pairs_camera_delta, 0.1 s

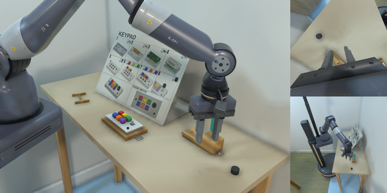R 172 112 732, -3 90 44, -97 7 -22, 38. Camera 1308, 1 -90 -43

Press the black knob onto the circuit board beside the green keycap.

position x=+51 y=+16 z=-16 rotation rx=-0.4 ry=+3.1 rz=+1.0
